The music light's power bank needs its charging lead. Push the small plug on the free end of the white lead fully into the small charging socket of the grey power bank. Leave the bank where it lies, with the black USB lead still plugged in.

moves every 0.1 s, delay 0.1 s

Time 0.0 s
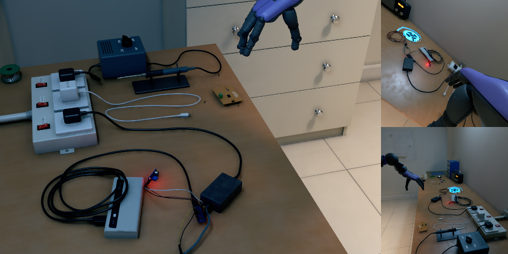C537 R544636501500600499403500474093t515490622i521603619m504605623r487605619l472601598e631595481

hold
B500498502
B500494507
B500488514
B500481522
B499473530
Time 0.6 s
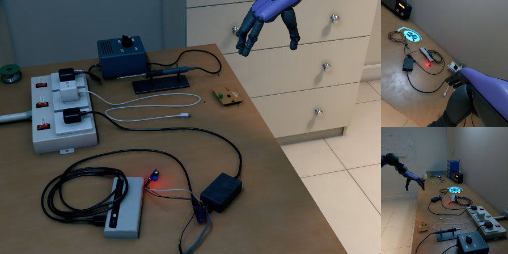C537 R543636501500600499404500472093t515490622i521603619m504605623r487605619l472601598e630595483

B499467537
B498460543
B496455549
B493449555
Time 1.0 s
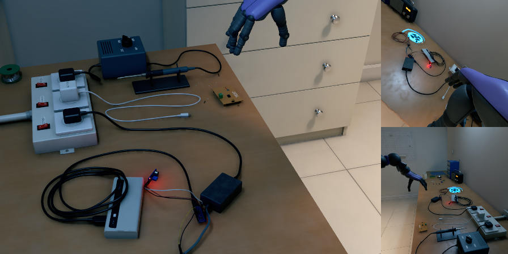C537 R538636503500600499407500463093t515490622i521603619m504605623r487605619l472601598e626595495

B491443561
B488438565
B485435569
B480433572
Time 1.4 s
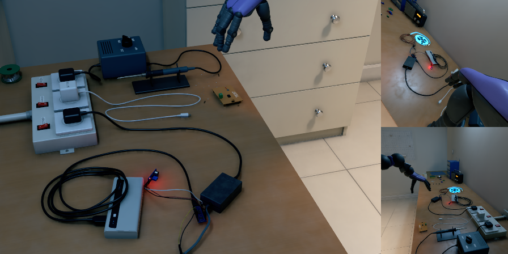C537 R531636509500600500415500448093t515490622i521603619m504605623r487605619l472601598e619595515

B476431574
B471429575
B467430576
B463432577
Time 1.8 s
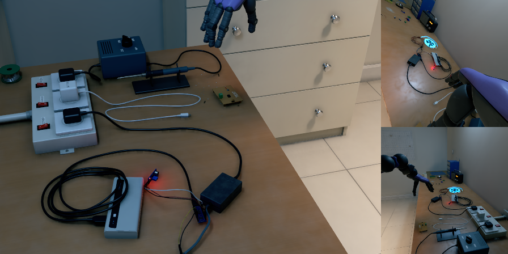C537 R525636517500600500427500431093t515490622i521603619m504605623r487605619l472602598e611595541

B460435576
B458439575
B456443573
B456448570
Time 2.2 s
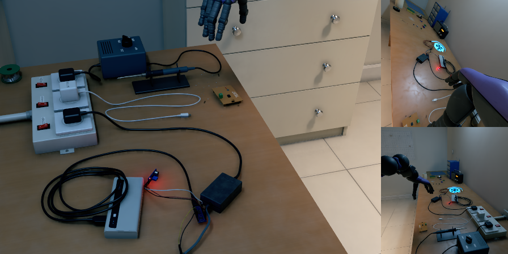C537 R525636527501600500444500417093t515490622i521603619m504605623r487605619l472602598e603595569

B456454565
B457460561
B460465556
B463470551
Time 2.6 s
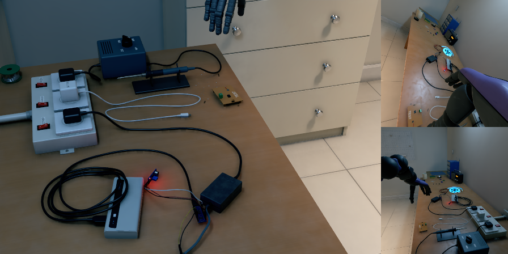C537 R527636536501600500460500408093t515490622i521603619m504605623r487605619l472602598e596595592

B467476545
B471481539
B477485532
B482489524
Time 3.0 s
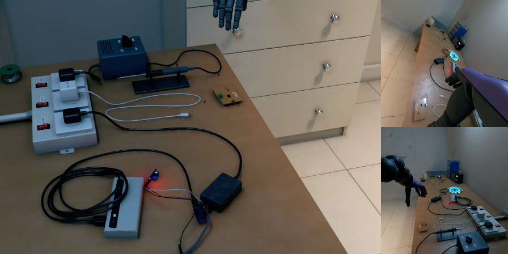C537 R531636543501600500473500404093t515490622i521603619m504605623r487605619l472602598e592595608

B487493516
B493497509
hold
hold
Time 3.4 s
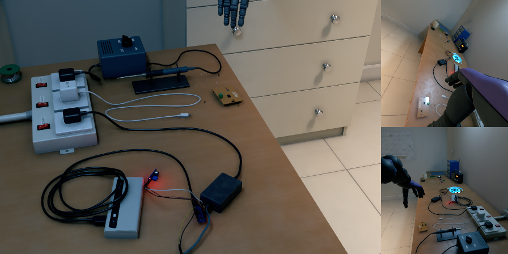C537 R533636546501600500478500402093t515490622i521603619m504605623r487605619l472601598e591595613

hold
hold
hold
Ri499500500m500494501r500499500
Ri497500500m500474499r500482503l500494503
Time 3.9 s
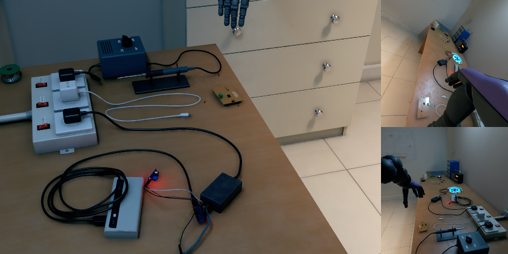C537 R533636546501600500478500402093t515490622i521603619m504605623r487605619l472601598e591595613

Ri495500500m501446484r501452496l501474507
Rm502441468r502437476l507445495
Ri497500500m502457466r503446462l509440475
Rr503470462l508457467
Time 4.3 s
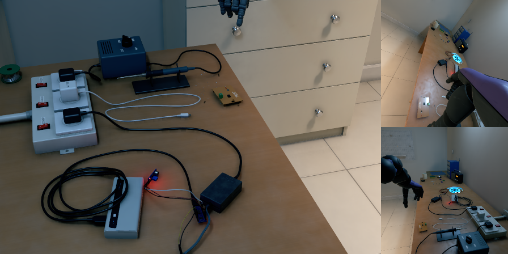C537 R533636546501600500478500402071t515490622i517603619m505547604r489551610l476563603e591595613

Rm501494490r501490481l504483476
Rm500498496r501498494l502495489
R497500498500499500500t500504500i500496501r500499495l502498495
R482500486500496501500t500512500i499489503m500500499
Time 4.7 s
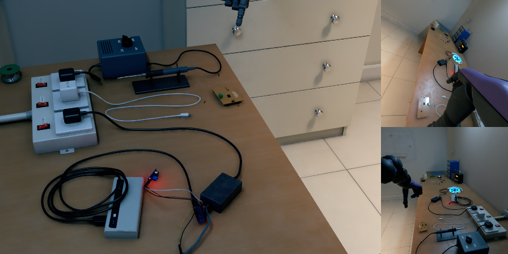C537 R533636546501600500478500402065t515490622i516603619m506536587r491533583l481533573e591595613

R464500472500492502500t500512500l501500498
R453499463500490502500t500510499
R453499463500490502500t500509493i500493498
R454499464500490502500t500511487i500489488
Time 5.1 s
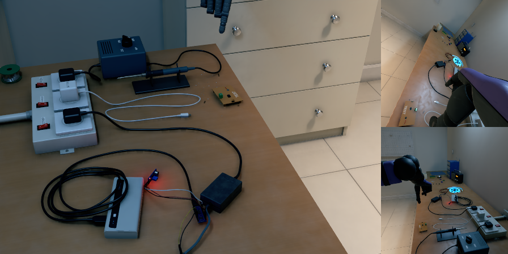C537 R519636534499600500489500401047t515503622i515593622m506536587r491532579l482532570e577592607

R454499464500490502500t500510487i501487484
R453499464500490503500t501511489i502490485
R457499466500491503500t502512493i502490493
R473499478500494502500t502512496i502490498
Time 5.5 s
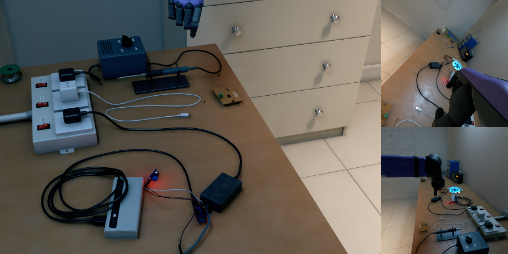C537 R501636519496600500503500400026t516517607i516578606m506536587r491532579l482532570e557581596

R489500492t501510498i501489500
Rt500504499i501494498m500500499r500499498l501500499
R501501501t500499499i500497499m500500499r500499499l500500501
Rt500499500i500498500m500500501
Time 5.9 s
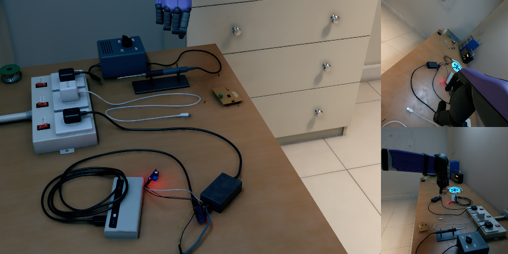C537 R496636515495600500507500400010t517527604i518568605m506536586r491532578l482532570e549574591

Rt500501500m500500501l500500501
R500501500t500503500i500499500
R500505500t500507498i501492497m500499498r500500498l501500499e500505500
R500511500t500502500i500500499m500500499r500500499l501500500e500511500
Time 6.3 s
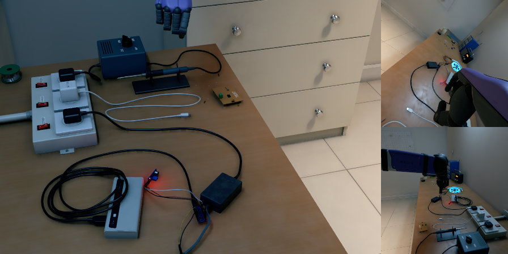C537 R496636515495600500507500400009t517528604i518566605m506536587r491531578l481532570e549575591

R500517500i500501500e500518500
R500522500m500501501e500521500
R500527500e500522500
R500527500e501522500
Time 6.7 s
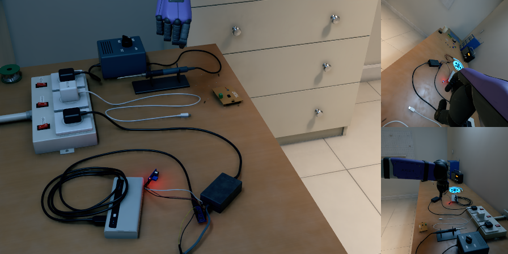C537 R496644515495600500506500400007t517530604i518566605m506536586r491531578l482532570e549581591

R500524500e500522500
R500521500e500522500
R500520500e500522500
R500521500e500522500
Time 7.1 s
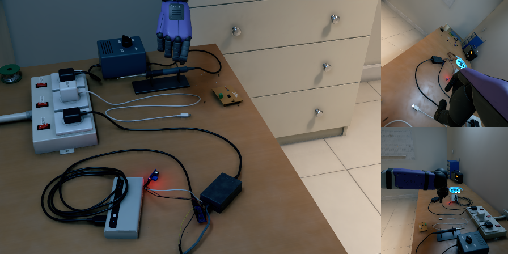C537 R496654515495600500507500400007t517529604i518566605m506537587r491531578l482532570e550590591

R500522500e500522500
R500522500e500522500
R500521500e500522500
R500521500e500522500
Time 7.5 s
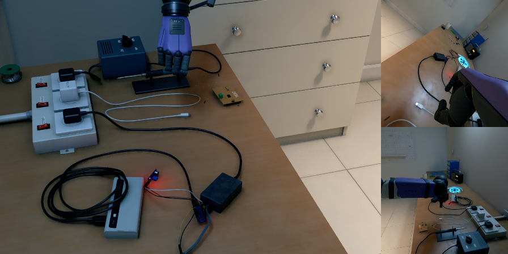C537 R496663515495600500507500400007t517529604i518566605m506537587r491531578l482532570e550599591

R500522500e500522500
R500522500e500522500
R500521500e500522500
R500521500e500522500
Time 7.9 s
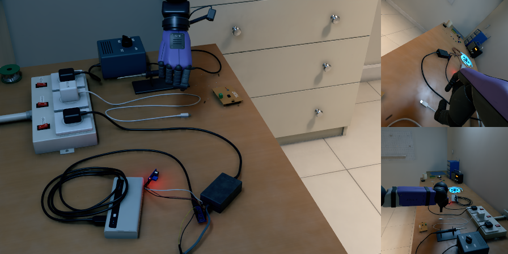C537 R496672515495600500507500400007t517529604i518566605m506537587r491531578l482532570e550608591

R500522500e500522500
R500520500e500521500
R500516500e499520500
R500509500e499515500
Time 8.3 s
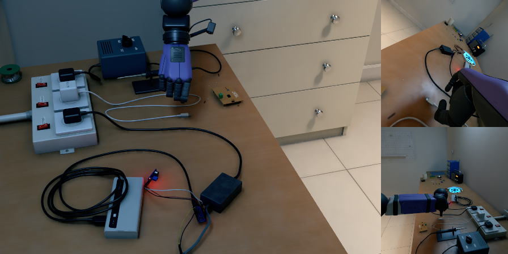C537 R496680515495600500506500400007t517529604i518566605m506537587r491531578l482532570e550617591

hold
hold
hold
hold
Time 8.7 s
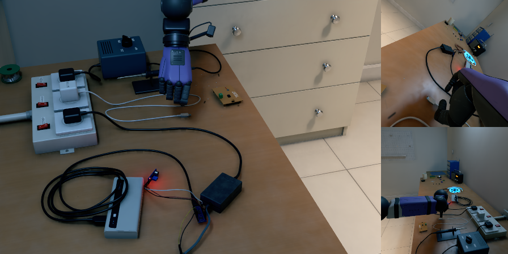C537 R496682515495600500507500400007t517529604i518566605m506537587r491531578l482532570e549621591

R500501500
hold
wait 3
R501516502500499500500
R502530503500498500500
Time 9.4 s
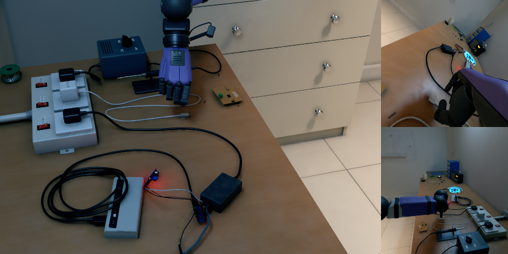C537 R496682515495600500507500400007t517529604i518566605m506537587r491531578l482532570e549620591

R503530503
R501518501500499500500
R499511500
R500509500
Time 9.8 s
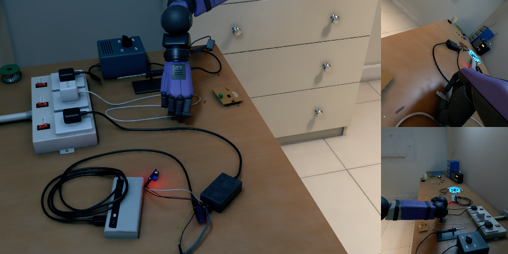C537 R497692516495600500509500400007t517529604i518566605m506537587r491531578l482532570e550621591

R501506500
hold
Ri499502502
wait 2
R501504502t500505500i500497501
hold
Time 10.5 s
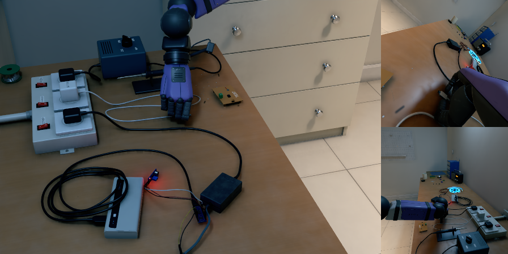C537 R497694516495600499509500400007t517529604i518565604m506537587r491531578l482532570e550620591

Ri500497501
R502505503t500503500i500496501
Ri500496500
Rt500502500
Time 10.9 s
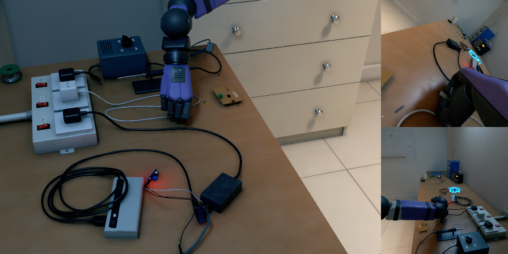C537 R497694516495600499509500400000t517534604i519561603m506537587r491531578l482532570e549620591

Rt500503500i500496500
R502504502t501500500i500500501
Rt501503498i501497499m500499497r500499497l501500499
Rt501504498i501496498m500498496r501499496l502499496
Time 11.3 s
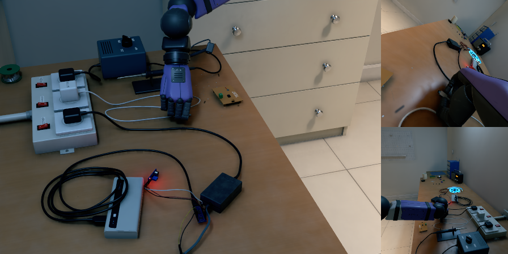C537 R497694516495600499509500400000t517535604i519558603m506537587r491531578l482532570e550620591

Rm500498496
Ri500496499m500498496r500499496l502499496
Rm500498496r500499496l501499496
hold
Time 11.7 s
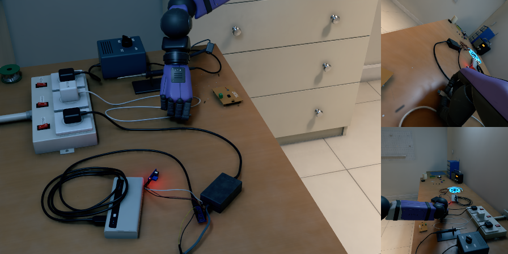C537 R497694516495600499509500400000t517536603i519558603m506535582r492530574l483531566e549620591

Rm500499496r500499496l501500497
Rm500499496r500499496
hold
R502500501m500499496r500499496l500501498
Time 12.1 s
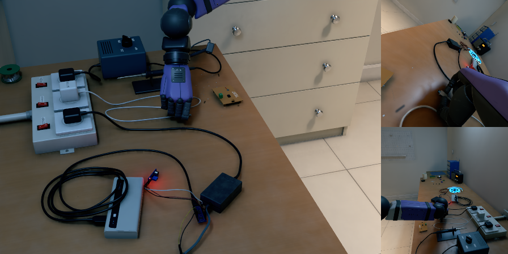C537 R497694516495600499509500400000t517537603i519558603m507533577r492529570l484530561e550620591

R502497502
R502493501
R500490500t500503498m500500498r500500497
R499486500
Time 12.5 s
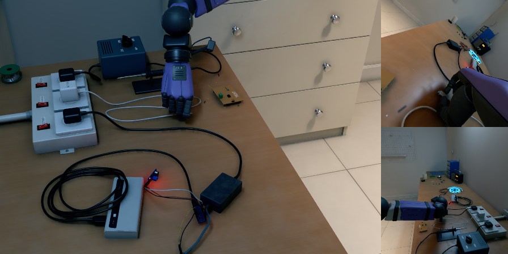C537 R497692516495600500509500400000t518537604i519558604m507532574r492528567l483531559e550621591

R498482500
R492474495500499502500
R485466489500498504500
R480461486499498504500
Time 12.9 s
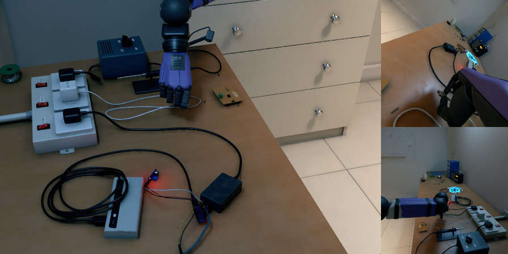C537 R495683515493600499509500400000t517537604i519558604m507532573r492528567l483531559e549620591

R480462487499498504500
R480462487500498504500
R480462487500498505500
R480461486499498505500
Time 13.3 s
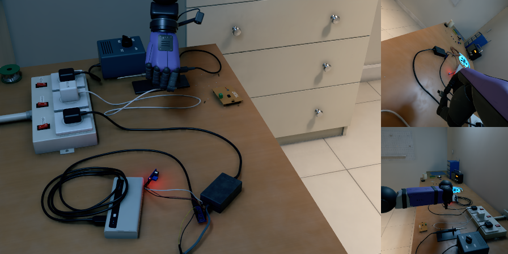C537 R487668509487599498512500401000t517537604i519558604m507532573r492528567l483531559e542613587

R480462488499498504500
R480462487500498504500
R479462487500498505500
R480462487499498505500
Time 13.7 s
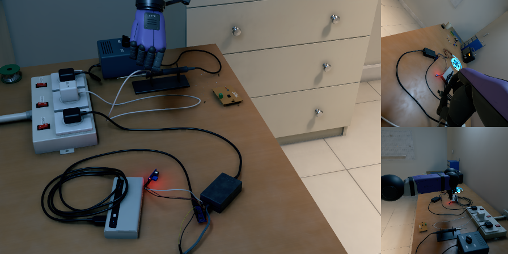C537 R478652504481598497515500401000t517537604i519558604m507532573r492528567l483531559e535603583

R480462487499498504500
R480461487499498504500
R480461486500498505500
R481462487500498505500
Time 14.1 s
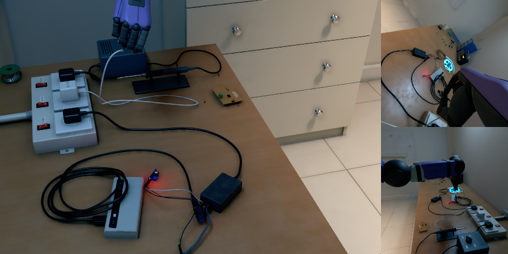C537 R470636498475597495518499402000t517537604i519558604m507532573r492528567l483531559e529591578

R480462486499498505500
R480462487499498505500
R482464488499499505500
R488476492
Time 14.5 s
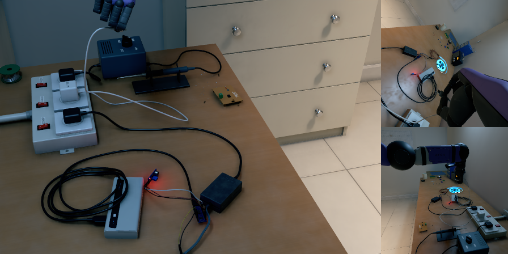C537 R462621492468595493521500402000t517537604i519558604m507532573r492528567l483531559e525576574

R495491497500500501500
hold
hold
hold
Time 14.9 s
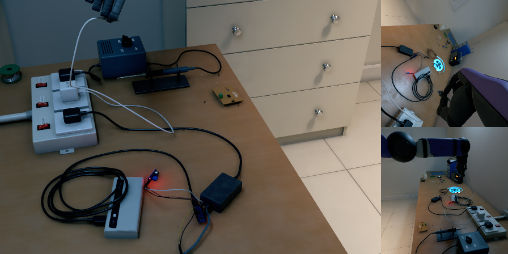C537 R460617491467594493521500402000t517537604i519558604m507532573r492528567l483531559e523569573

hold
B501501499
B506503497
B514507493
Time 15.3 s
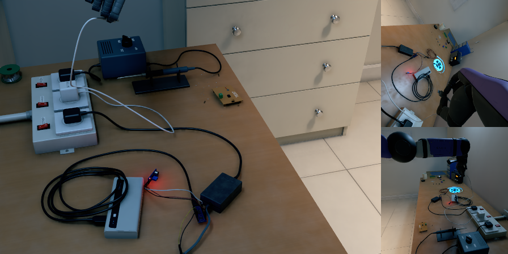C537 R460617491466594493521500402000t517537604i519558604m507532573r492528567l483531559e523569573

B523512489
R501500499 B531517485
B539521481
B545525477
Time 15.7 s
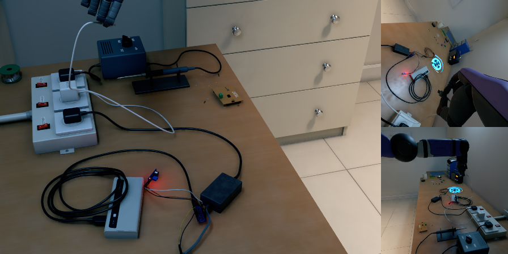C537 R459617485466594494517500402000t517537604i519558604m507532573r492528567l483531559e524570566

B551529474
B555533472
B558537470
B560540468
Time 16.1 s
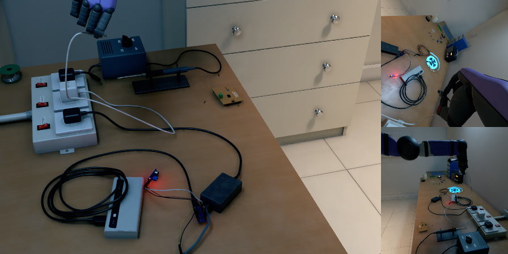C537 R456617473466594497510500401000t517537604i519558604m507532573r492528567l483531559e527570549

B561542467
B560543467
B558544468
B555544469
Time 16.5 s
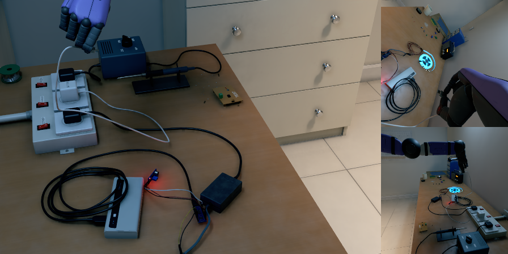C537 R454617458466594500501500400000t517537604i519558604m507532573r492528567l483531559e532570528

B552544471
B547542473
B542538475
B536533478
